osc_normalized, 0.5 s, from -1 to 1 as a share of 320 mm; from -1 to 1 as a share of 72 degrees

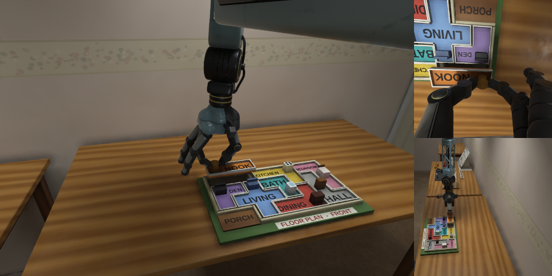R 560 101 104, 0 5 -100, 2 100 5, 21, tips 0 -24 175, 30 95 176, 0 20 178, -30 95 176. Camera -4 286 491, 85 -24 -47, -27 -96 1

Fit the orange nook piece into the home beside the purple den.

[0.000, -0.003, -0.045, 0.000, 0.000, 0.000, 0.92, 0.000, 0.000, 0.000, 0.000, 0.000, 0.000, 0.000, 0.000, 0.000, 0.000, 0.000, 0.000]
